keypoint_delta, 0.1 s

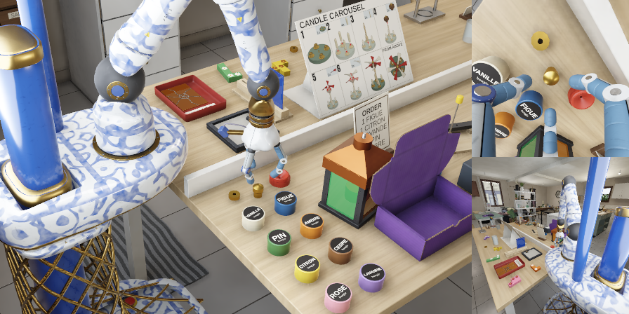R 76 963 1233, 0 100 0, 57 0 82, 56, tips 0 -36 147, 31 18 146, -31 18 146. Base. Camera 1043, 1 60 80, 100 -2 0

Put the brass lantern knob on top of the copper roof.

R500509501502500504497500496t500503500i498499500m502499500
